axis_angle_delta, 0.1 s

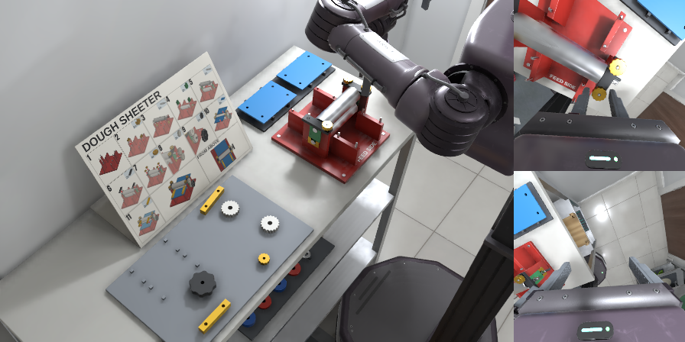R 446 -377 217, 0 0 -100, -33 -94 0, 110. L 405 -113 142, 0 0 -100, 43 -90 0, 36. Base. Camera -117 969 1206, 41 -48 -77, -77 -64 0

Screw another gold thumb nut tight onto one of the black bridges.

right position: 0.0 0.0 0.0
left position: 0.0 0.0 0.0; rotation: 0.01 -0.01 1.00 26.5
base: 0.0 0.0 0.0
